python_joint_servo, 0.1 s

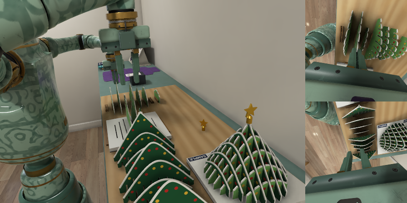R joints 140 67 -112 107 -115 130 -99, 404 -360 338, -1 1 -100, 100 3 -1, 24. L joints 96 61 -90 123 125 -109 6, 399 259 164, 0 0 -100, 100 0 0, 2. Torso joints 346. Base. Camera 347 -852 472, 20 90 -38, 97 -25 -8
right.servo_j([2.450, 1.170, -1.949, 1.875, -2.005, 2.266, -1.727])
right.gripper.move(0.024)
left.servo_j([1.678, 1.063, -1.577, 2.141, 2.177, -1.897, 0.113])
left.gripper.move(0.002)
torso.move(0.346)
base.move(0.000, 0.000, 0.000)

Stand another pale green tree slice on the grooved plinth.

left.servo_j([1.689, 1.062, -1.576, 2.139, 2.191, -1.906, 0.117])
left.gripper.move(0.000)
